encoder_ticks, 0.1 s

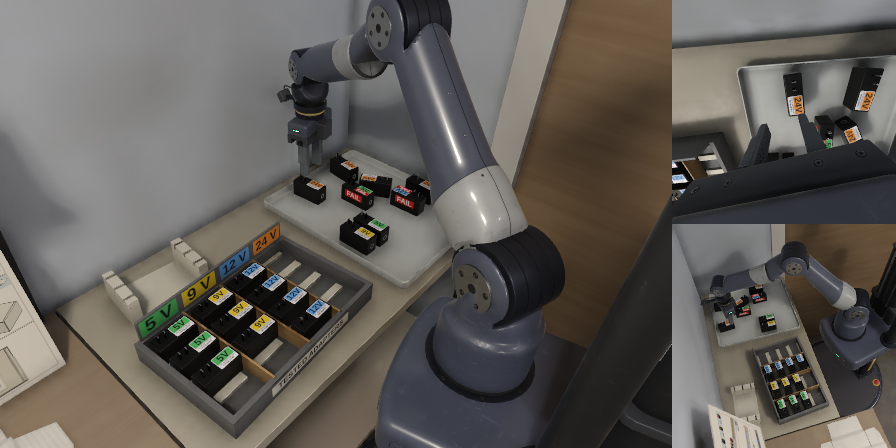R joints 33 52 61 0 67 -32, 532 -309 116, -1 0 -100, -2 -100 0, 42. Torso joints 499. Base. Camera 53 535 705, 35 -71 -62, -89 -46 3
2425,2642,2743,2046,2815,1682,42,499,0,0,2048

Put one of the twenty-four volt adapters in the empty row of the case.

2440,2708,2667,2047,2820,1752,42,499,0,0,2048
